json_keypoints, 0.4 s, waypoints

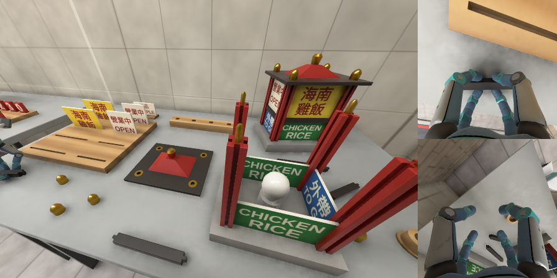R 388 -417 131, 1 0 -100, -19 98 0, 55, tips 0 -34 123, 34 0 123, 0 34 123, -34 0 123. L 267 633 13, 0 -2 -100, 89 -45 1, 28, tips 0 20 123, 21 0 123, 0 -21 123, -19 0 123. Base. Head 15 35. Camera 162 23 307, 79 21 -57, 26 -97 0
{"right": {"points": [386.8, -416.9, 250.6, 395.1, -453.4, 130.5, 381.0, -379.6, 130.6], "thumb": [0.0, -34.4, 122.6], "index": [34.5, 0.0, 122.8], "middle": [0.0, 34.1, 122.8], "ring": [-34.5, 0.0, 122.9]}, "left": {"points": [266.5, 635.0, 132.8, 288.1, 622.2, 13.0, 245.5, 643.6, 12.6], "thumb": [0.0, 20.2, 122.7], "index": [20.6, 0.0, 122.8], "middle": [0.0, -20.8, 122.7], "ring": [-19.2, 0.0, 123.3]}, "base": [0.0, 0.0, 0.000], "head": [0.261, 0.612]}

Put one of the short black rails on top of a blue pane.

{"right": {"points": [387.0, -416.9, 250.4, 395.3, -453.2, 130.4, 381.2, -379.9, 130.5], "index": [34.2, 0.0, 122.8], "middle": [0.0, 34.2, 122.8], "ring": [-33.9, 0.0, 122.8]}, "left": {"points": [266.4, 635.0, 132.8, 280.0, 626.3, 12.9, 253.4, 639.7, 12.6], "thumb": [0.0, 14.3, 121.3], "index": [13.2, 0.0, 120.3], "middle": [0.0, -13.3, 120.2], "ring": [-9.9, 0.0, 119.7]}, "head": [0.260, 0.612]}
